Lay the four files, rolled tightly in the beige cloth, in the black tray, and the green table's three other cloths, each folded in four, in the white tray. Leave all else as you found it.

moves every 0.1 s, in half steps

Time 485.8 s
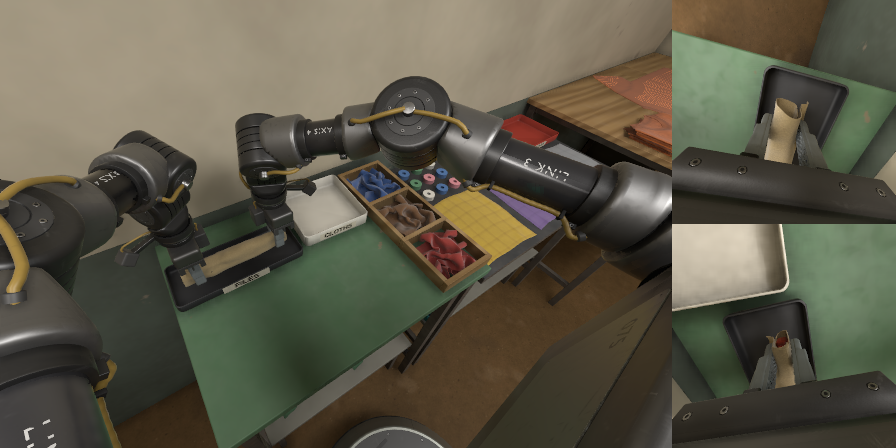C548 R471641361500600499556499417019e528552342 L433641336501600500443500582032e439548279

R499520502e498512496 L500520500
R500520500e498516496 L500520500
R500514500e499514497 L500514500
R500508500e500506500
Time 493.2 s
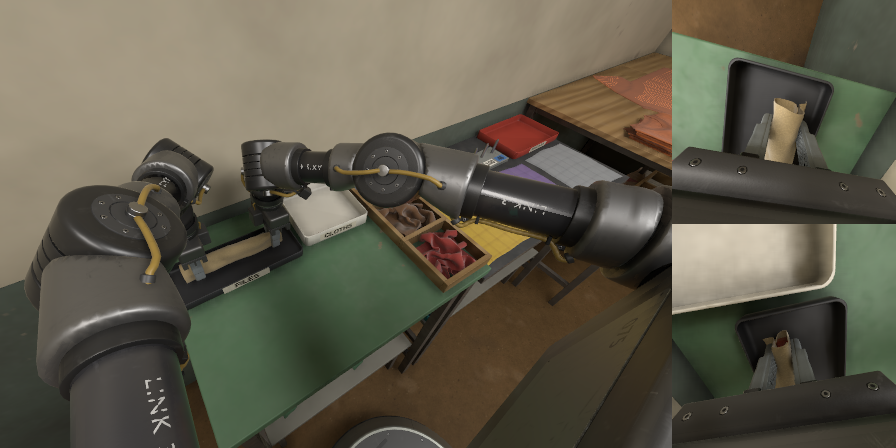C548 R467650368496600497557499418019e524566335 L428648343496600497443500583032e452558289

hold
hold
hold
hold
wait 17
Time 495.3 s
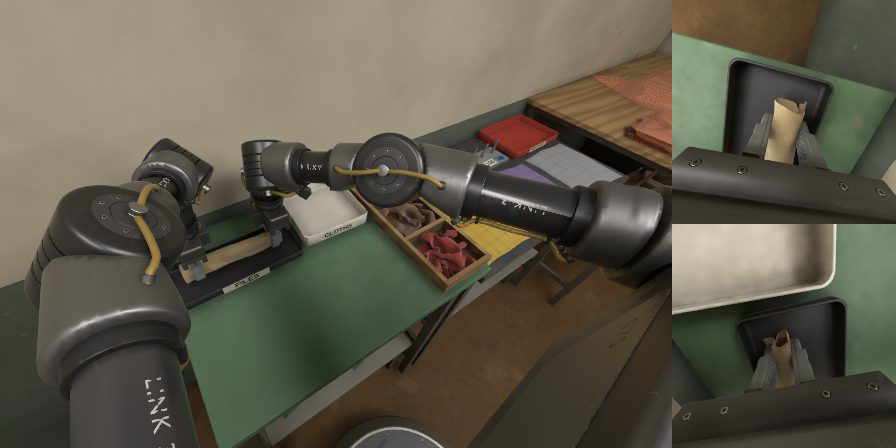C548 R467650368497600497557499418019e524566335 L428648343496600497443500582032e452558289

hold
L501500498
R500500500502500501500
R501500498 L501504498
R501500498 L501504498501500498500
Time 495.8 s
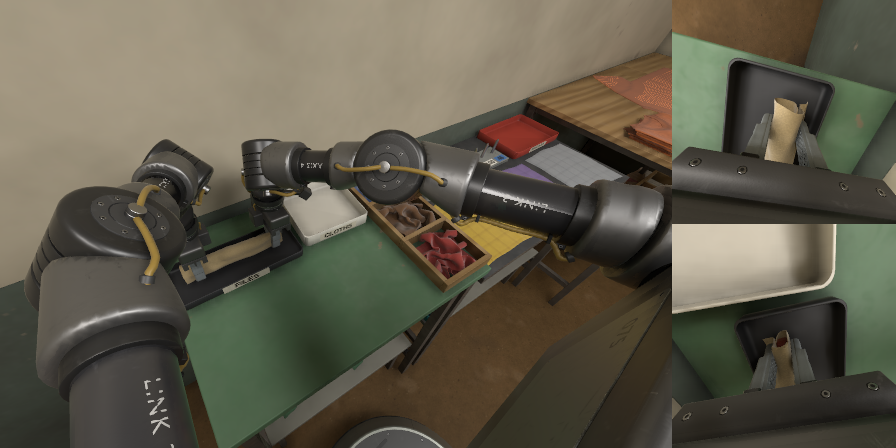C548 R467650368496600497557500418019e525565335 L428648343496600497443500582032e451558289

R501502498501500498500 L500506500
R501504498 L500506500501500498500
R500504496501502498500 L501506498501500498497
L501504498
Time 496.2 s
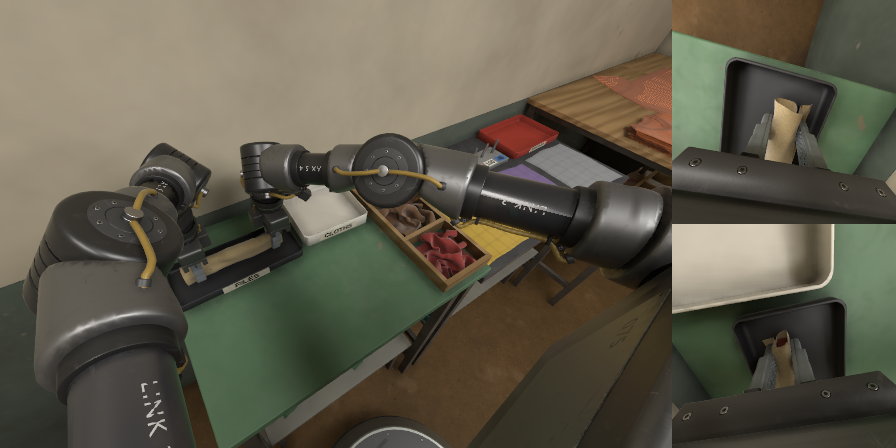C548 R467651368497600498557500418019e524566335 L428650343497600498443500582032e451559288

L501504498
hold
L502502501499502497500
L502500501
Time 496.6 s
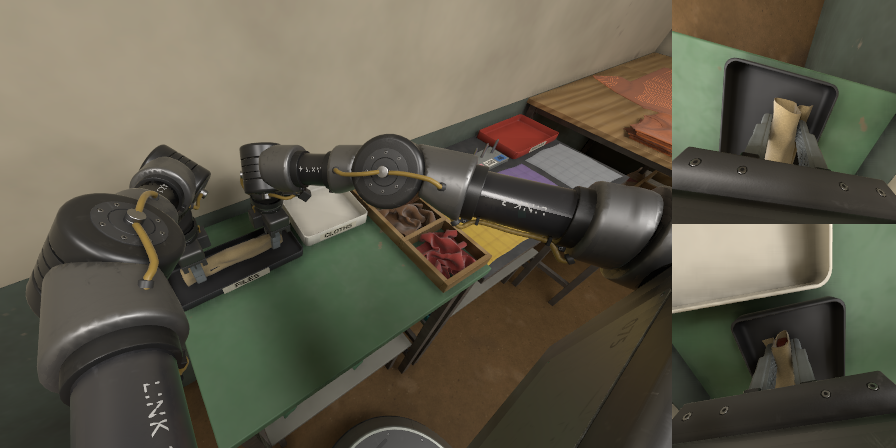C548 R467651368497600498557500418019e524566334 L428650343498600498443500582032e451560288

hold
hold
hold
hold
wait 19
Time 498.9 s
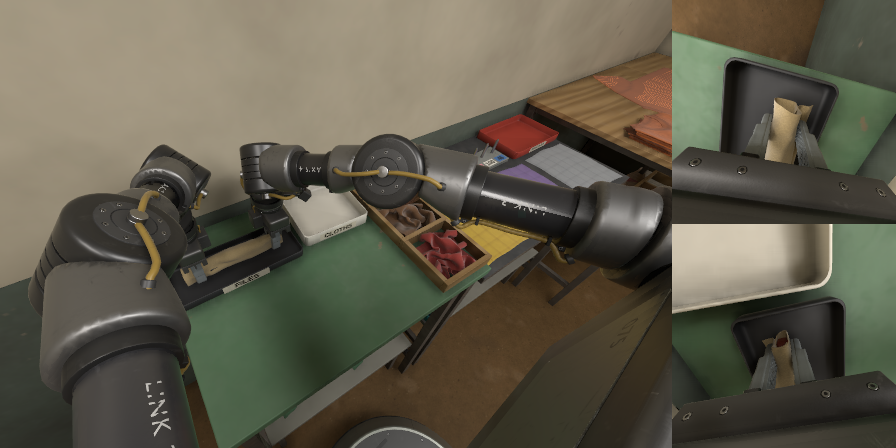C548 R467651368497600498557500418019e524566334 L428650343498600498443501582032e451560288

hold
L501500498500500500497
hold
L500498500
hold
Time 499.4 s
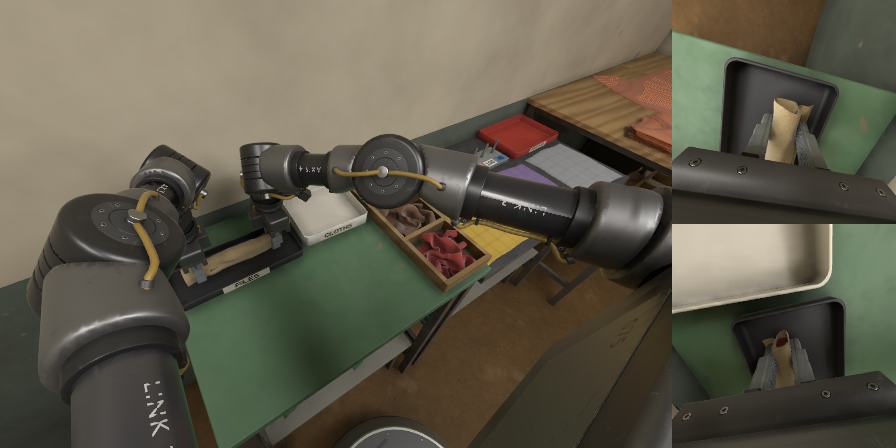C548 R467651368497600498557500418019e524566334 L428650343498600498443500582032e451560288

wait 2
R500500500500500500490 L501502498500502500490
R501500498500500500497 L503504499500502500497
L504504498
R503500499500500500504 L502502497502500501500
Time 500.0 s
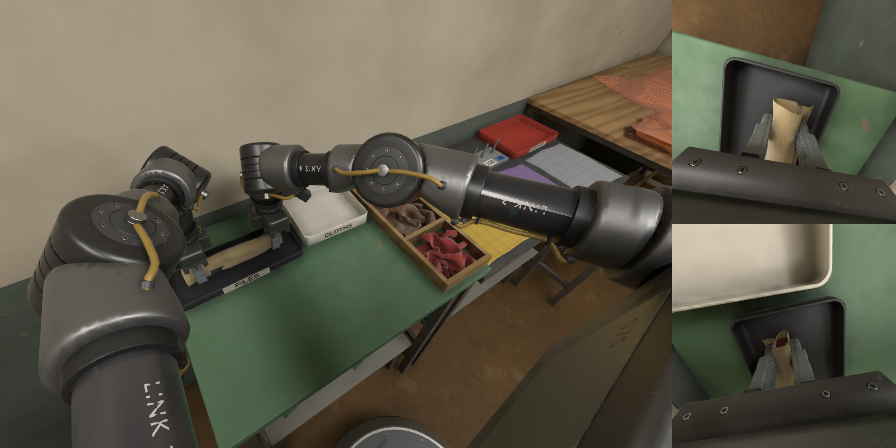C548 R467651367497600498557500418019e524566335 L428651343498600498443500582032e451560288

R503498499500500500500 L501502498502500501510
R501498498500500500505 L501500498500500500505
hold
R501500498500500500504 L500498500500500500503
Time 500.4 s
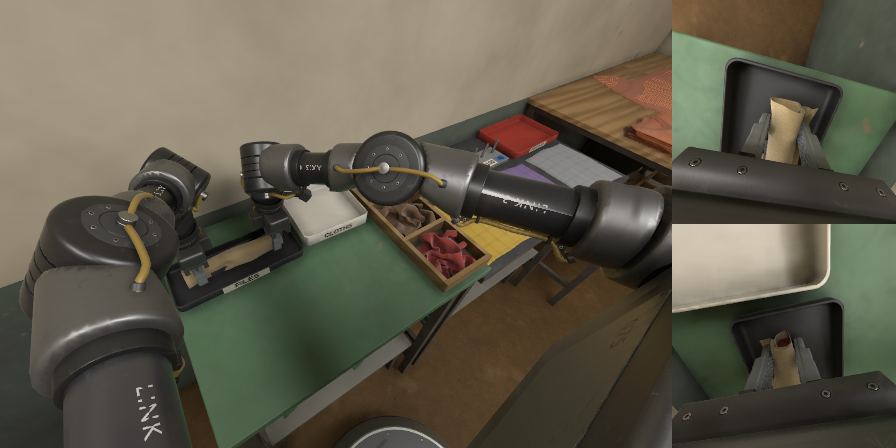C548 R467651367497600498557500418027e524566335 L429651342498600499443500582037e450560287

hold
R500498500500500500504 L500500500500500500507
hold
R500500500500500500505
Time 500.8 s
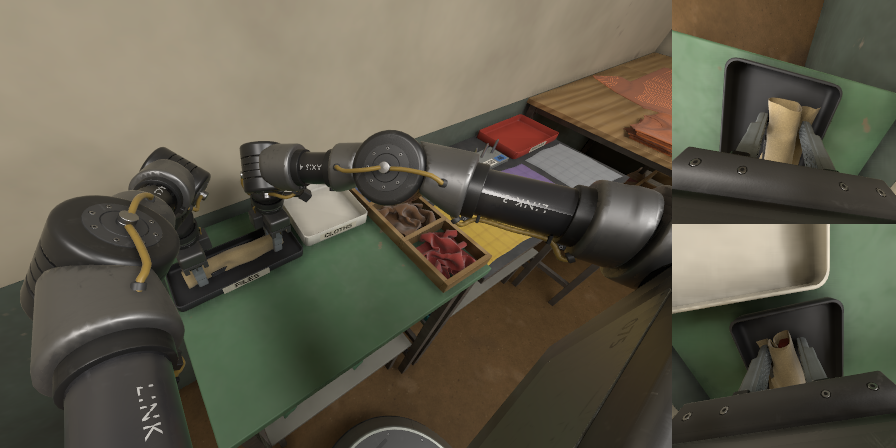C548 R467651367497600498557500418035e524565335 L428651342498600499443500582044e450560287

hold
R501500498
hold
L501500498500500500503
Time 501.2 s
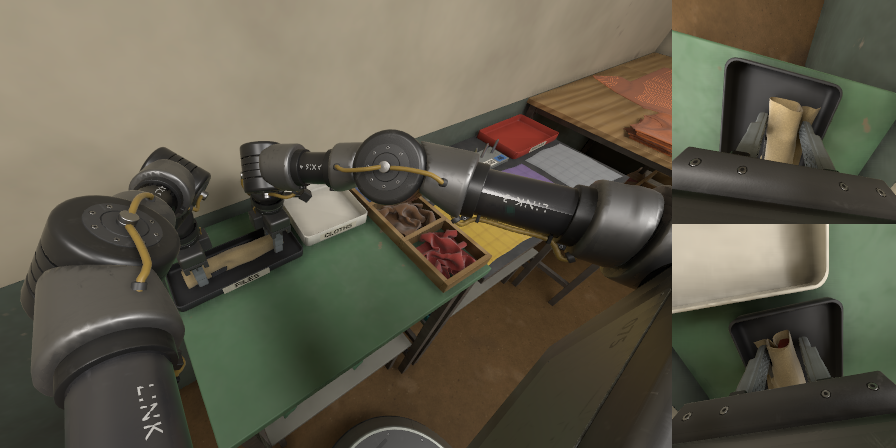C548 R467651367497600498557500418040e524565335 L428651342498600499443500582044e450560287

hold
L500498500
hold
hold
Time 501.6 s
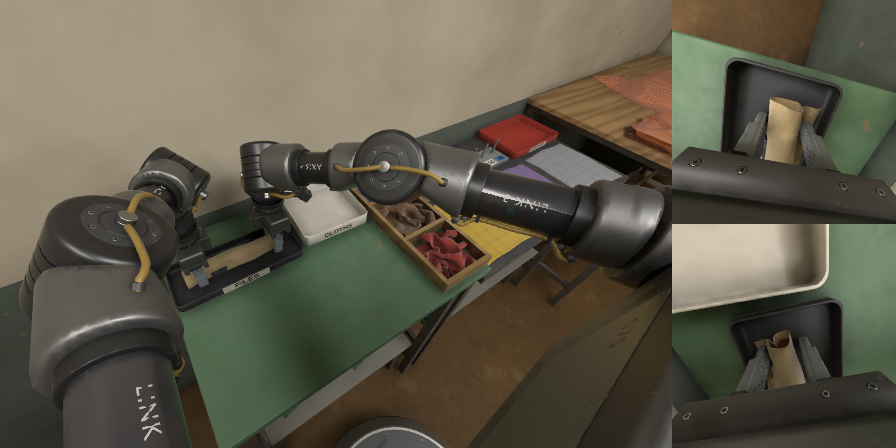C548 R467651367497600498557500418040e524565335 L429651342498600499443500582047e450560287

hold
R500496500500500500503 L500496500
R500492500500500500505 L500492500500500500503
R500486500 L500486500
R501480498500500500505 L501482498500500500505
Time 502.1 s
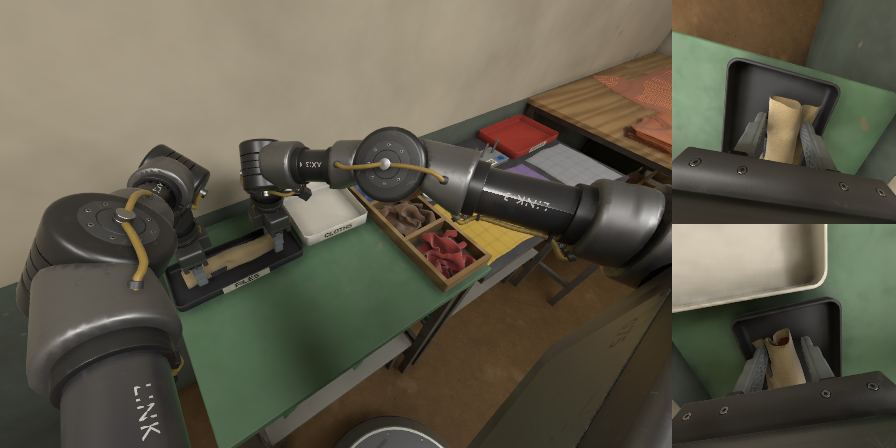C548 R467650367497600498557500418045e524564335 L428650342498600499443500582047e449559287

R501476498 L501476498
R501474498 L500472500
R502474501 L500472500
R503476499500500500505 L501474498501500498504
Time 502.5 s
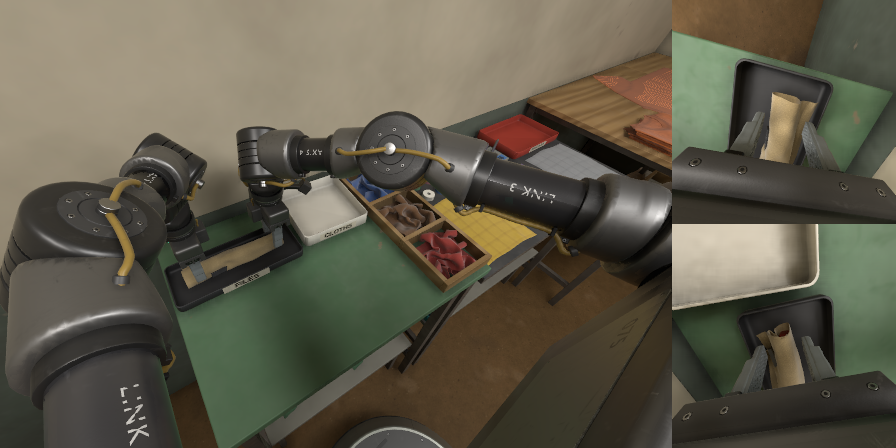C548 R467644367497600498557500418047e525559337 L429644342498600499443500582052e449555287

R500474496 L504474500
R499474490499500502504 L512474500
R498474485 L523474501
R497474482499500502504 L529474502501500498504
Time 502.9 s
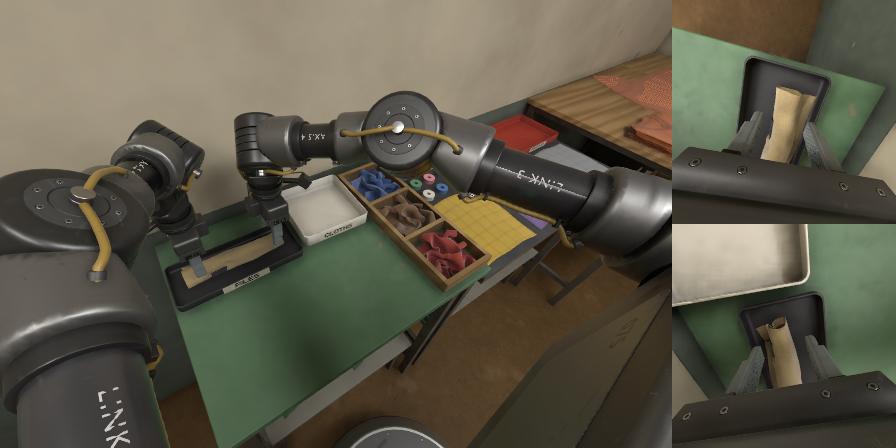C548 R467639365496600498557500418056e526554338 L431639343498600499443500582056e447550285

R497480482497500501500 L529480502502500497500
R497484486 L521486501
R498492492499500502500 L512492500
hold
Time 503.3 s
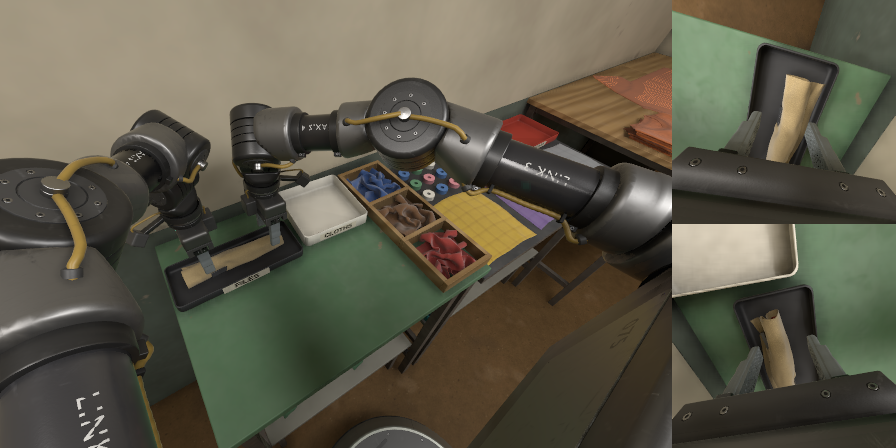C548 R466635362496600497557500418060e527551339 L436636343500600500443500582060e446547284

hold
R500500500
hold
B501500500
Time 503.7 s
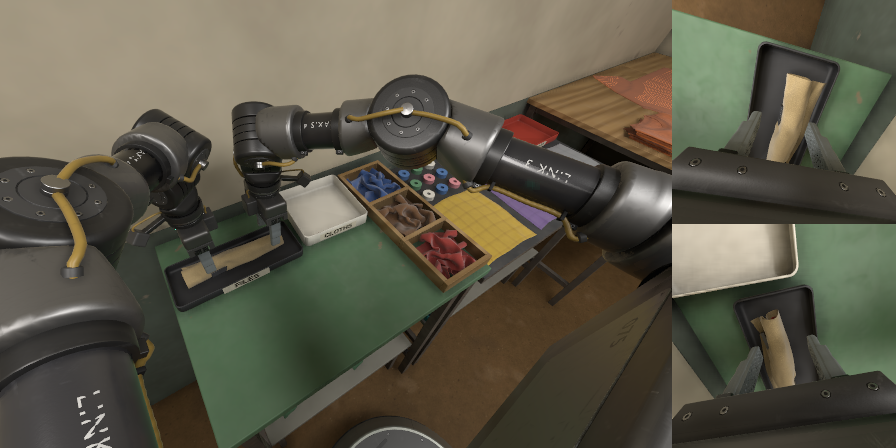C548 R466635362495600497557500418060e527551340 L436636343500600500443500582060e446547284

B508500500
B519500500
B526500500
B521500500
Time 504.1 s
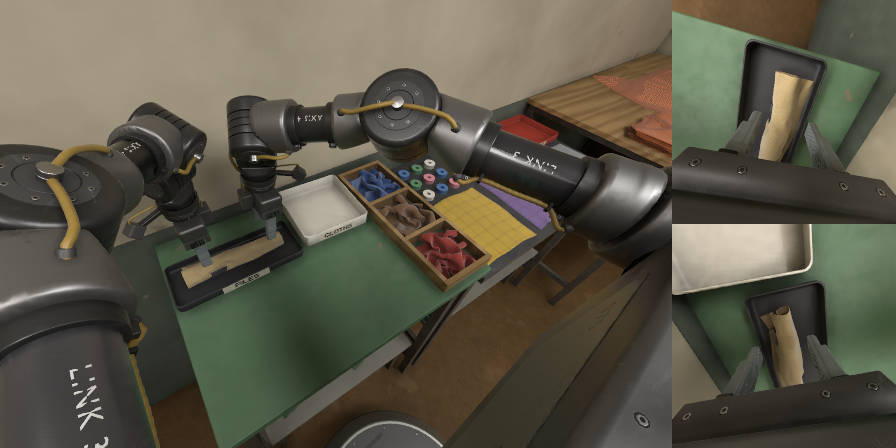C548 R463635367495600497557500418060e523551345 L432635348500600500443499582060e442547290

hold
hold
hold
hold
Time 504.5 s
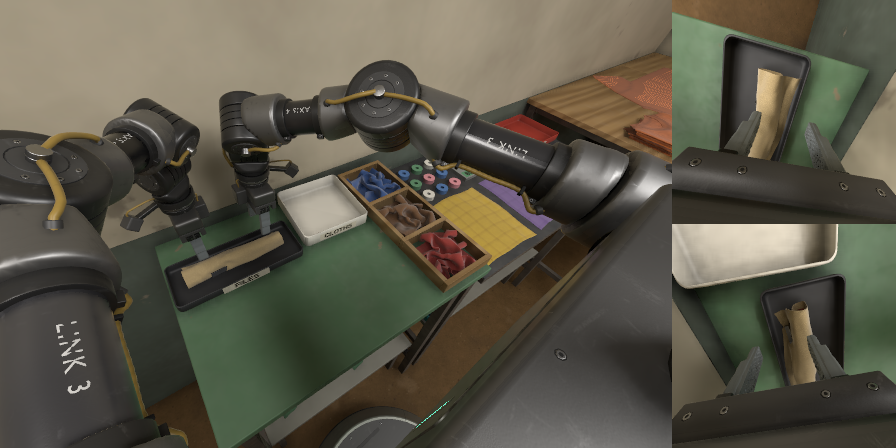C548 R460636370496600496557500418060e522550348 L430636351500600500443500582060e440546291

hold
hold
hold
hold
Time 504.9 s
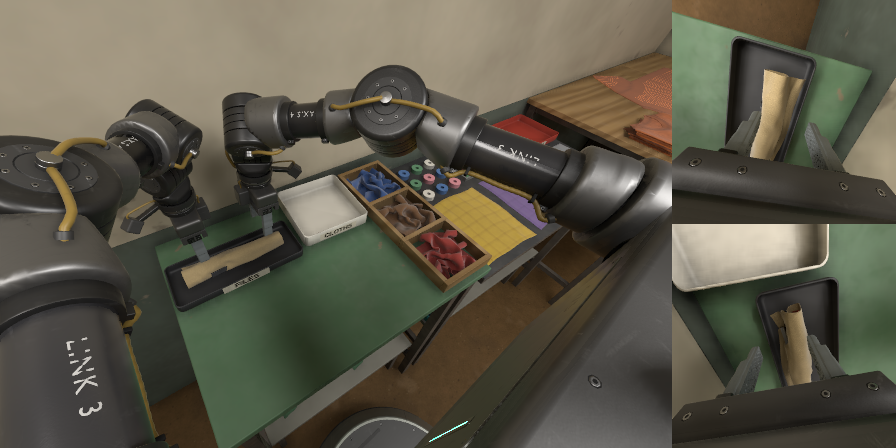C548 R461636370495600497557500418060e522551347 L430636350500600500443500582060e441547291

hold
hold
R523516491502496497493 L487502480500500500488
R538538489504494493490 L468510465500500500479
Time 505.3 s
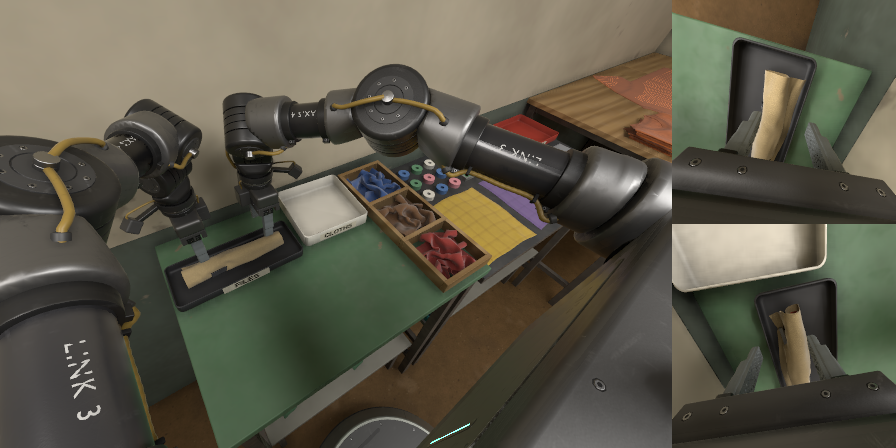C548 R463636369496600497558500418056e523551348 L430636348500600500443500582060e439547290

R540548490506494494500 L463514462
R531546489505494496500 L469510466500500500486
R518540490 L480506475
R508534495 L488504485500502500496
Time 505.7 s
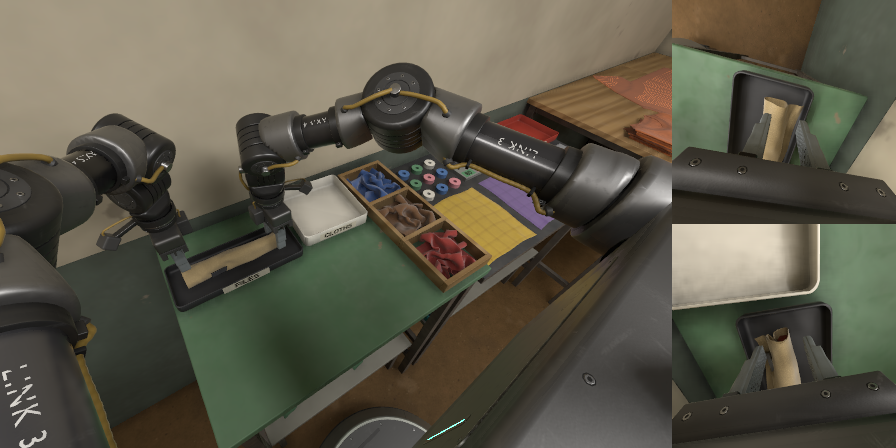C548 R469646367499600500561501421050e526553354 L423638342500600500443500582035e432547284

R503528499 L493504493
R500520500 L495504497500500500500
R500508500
R501502498
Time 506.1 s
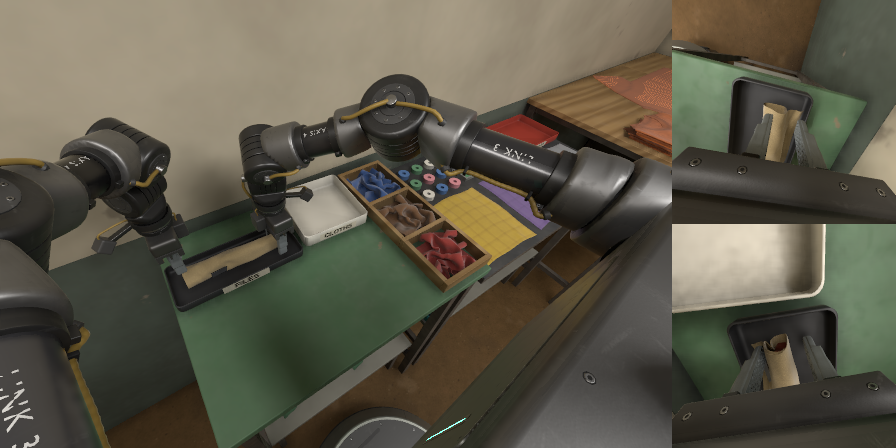C548 R469651367500600500561501421050e526556353 L421639341500600500444500583031e431548283

hold
hold
R496502500498500499500
R489502498
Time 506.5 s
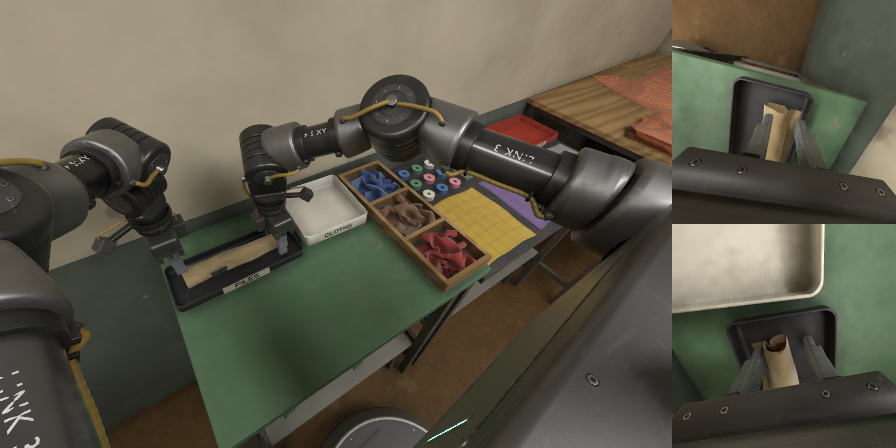C548 R469651366500600500561500420050e526557353 L422639341500600500444500583031e431548283

R486502496 L500500500
R487500491
R486500489
R484500488
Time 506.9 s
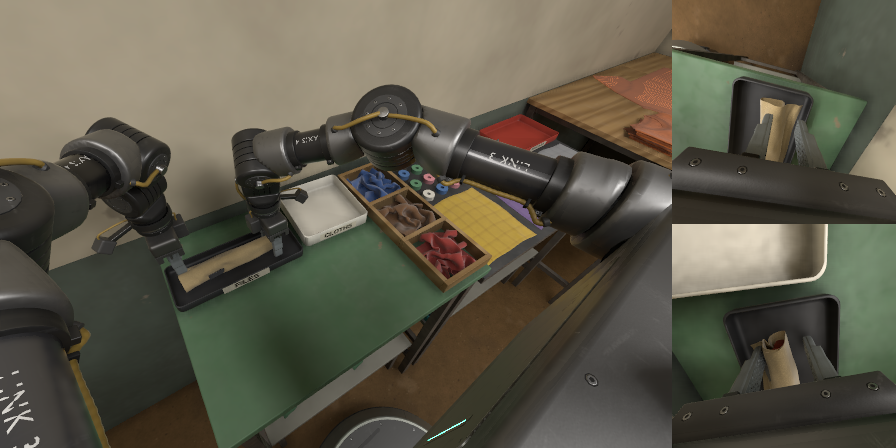C548 R466651365500600500561500420050e523558349 L422639341500600500444500583031e431548283

R483500486
R481500488
R484500488
R486500489e486516474
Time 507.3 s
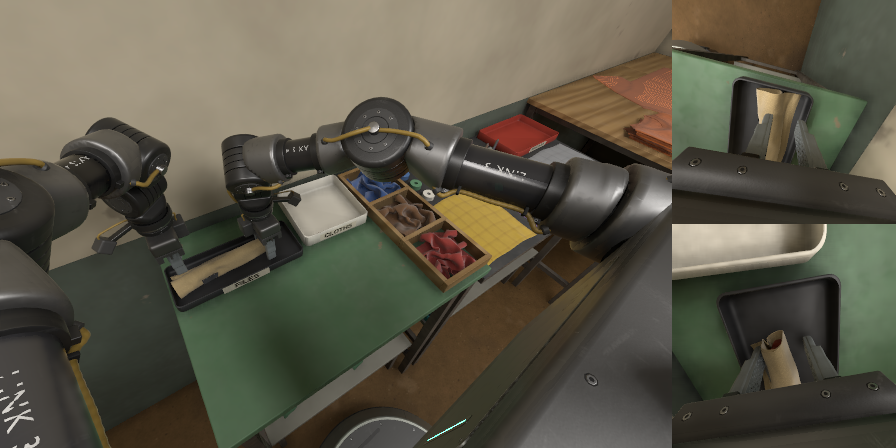C548 R462651363500600500561500420050e519560344 L422639341500600500444500583031e431548283

R489498491
R492500495
R497500498
hold
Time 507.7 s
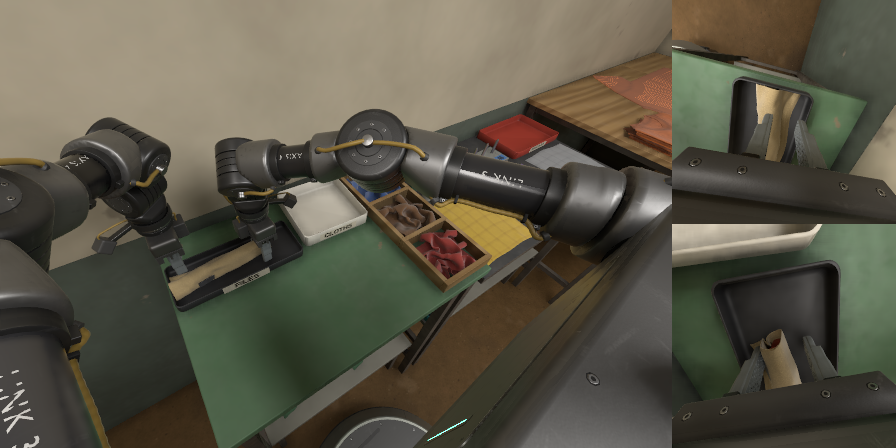C548 R461651361500600500561500420050e517562340 L422639341500600500444500583031e431548283

hold
hold
hold
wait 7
L500500500500498500500
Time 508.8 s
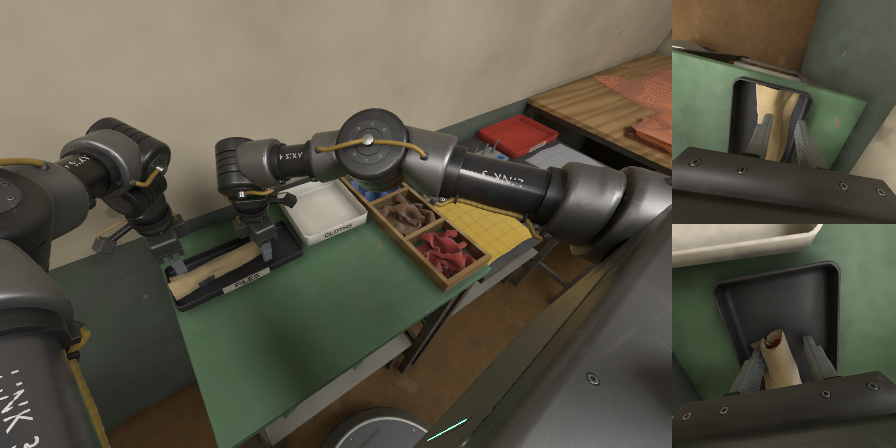C548 R461651361500600500561500420050e518562340 L422639341500600500443500582031e431548283

L500500500500496500500
L500500500500492500500
L500500500500488500497
L500500500500484500500
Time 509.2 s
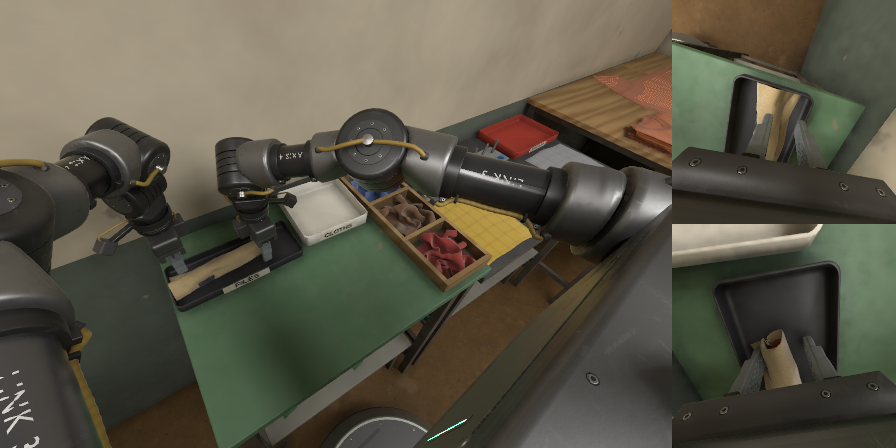C548 R461651361500600500561500420050e518562340 L421639341500600500438500578031e431548283

L500502500500482500500
L499502502500478500500
L499502502500476500500
L499502502500474500500
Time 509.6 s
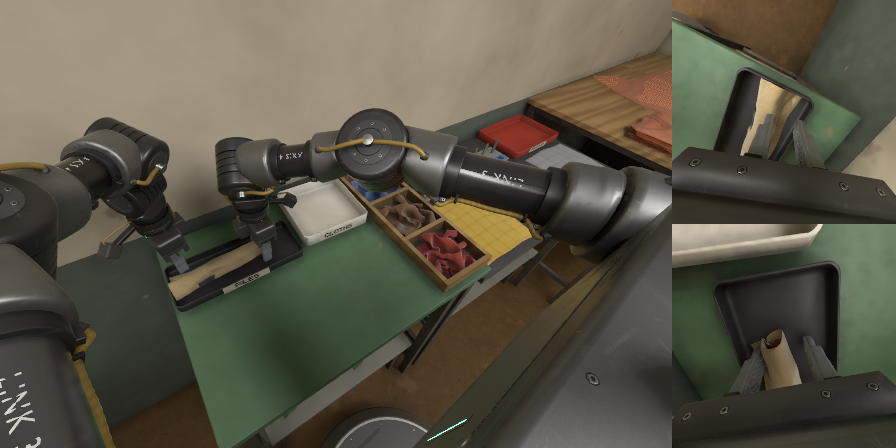C548 R461651361500600500561500420050e518562340 L421639341500600500426500567028e431550283

L500502500500470500500
L499502502500468500500
L499502502500466500497
L499502502500466500497
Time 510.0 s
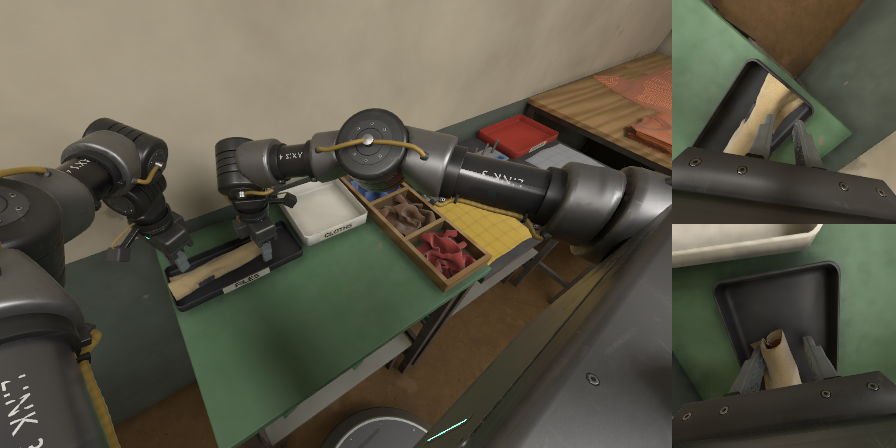C548 R461651361500600500561500420050e518562340 L421640341500600500412500547025e431552284

L499502502500466500500
L499502502500464500500
L499502502500462500500
L499504502500462500500e505500503
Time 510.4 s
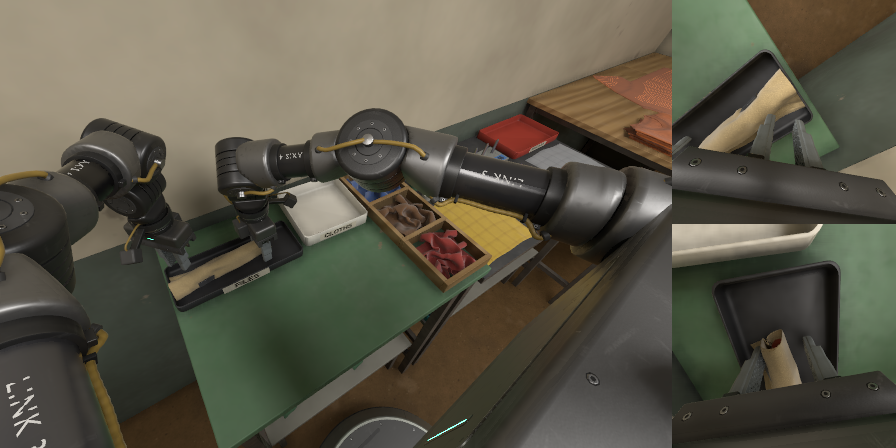C548 R461651361500600500561500420050e518562340 L421640342500600500402500522025e431554284

L499504502500464500500
L499504502500464500500
L499504502500464500500
L499504502500464500500e505504503
